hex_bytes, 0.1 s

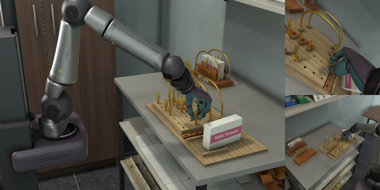R 189 605 1177, 0 100 0, 89 0 46, 5, tips 15 37 124, 24 56 125, 6 58 125, -10 41 65, -21 39 59. Base. Camera 668, 0 41 91, 100 0 0

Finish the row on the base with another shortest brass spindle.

7FE7FF7C6800800800FFF8008008007FC7F28018008008008008007EE8068077EF800800800
